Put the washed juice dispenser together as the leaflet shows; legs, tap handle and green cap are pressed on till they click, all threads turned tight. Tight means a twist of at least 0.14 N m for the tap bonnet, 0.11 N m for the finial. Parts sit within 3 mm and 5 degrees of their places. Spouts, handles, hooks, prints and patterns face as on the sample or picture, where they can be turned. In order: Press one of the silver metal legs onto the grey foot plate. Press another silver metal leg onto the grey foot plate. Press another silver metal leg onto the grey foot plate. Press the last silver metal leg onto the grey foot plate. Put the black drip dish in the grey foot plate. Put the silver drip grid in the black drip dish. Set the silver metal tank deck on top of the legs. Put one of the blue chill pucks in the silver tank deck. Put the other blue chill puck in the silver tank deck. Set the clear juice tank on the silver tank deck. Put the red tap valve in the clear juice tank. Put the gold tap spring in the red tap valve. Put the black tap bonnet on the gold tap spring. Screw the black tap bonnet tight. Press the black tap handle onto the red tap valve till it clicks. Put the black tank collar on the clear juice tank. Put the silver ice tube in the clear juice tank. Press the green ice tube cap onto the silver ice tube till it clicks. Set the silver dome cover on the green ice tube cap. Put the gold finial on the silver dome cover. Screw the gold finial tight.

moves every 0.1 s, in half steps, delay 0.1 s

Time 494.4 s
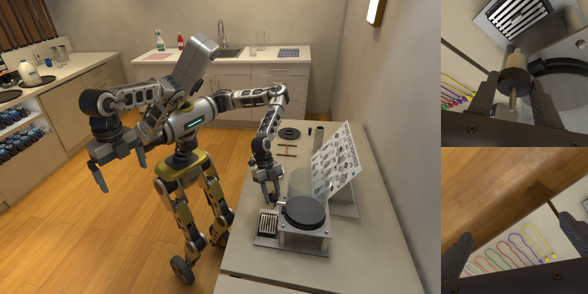C534 R427610383500600500563500578110e452575448 L537689436515590459594500535042e555617521

hold
hold
L500500500500494500500
L500500500500474500500
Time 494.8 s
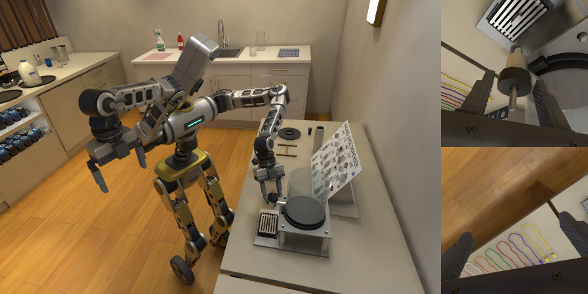C534 R427610383500600500563500578110e452575448 L537689436512590458596500528051e556618523

L500500500500448500500
L502500499502420499500e469484447
L502500499502400499500
L500500500500392500500
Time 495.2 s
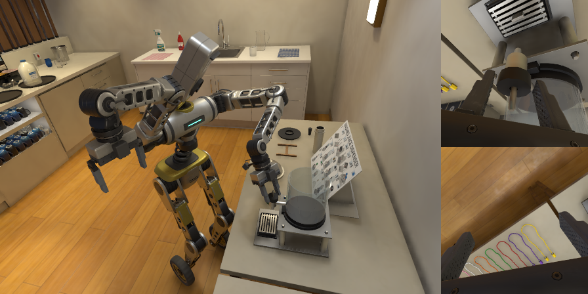C534 R427610383500600500563500578110e452575448 L537689435530590468573500568051e552616516

L501502502498390501500
L501500502500390500500
L501500502500390500500
L499500502499390498500
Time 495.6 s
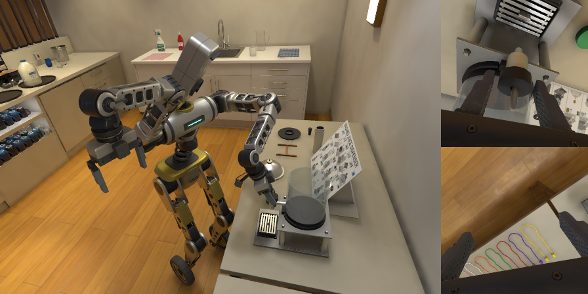C534 R427610383500600500563500578110e452575448 L537689436543590501499500600051e542618501

L499500502499394498500
L498500501500412500500
L500500500500436500487
L502500501499466498500
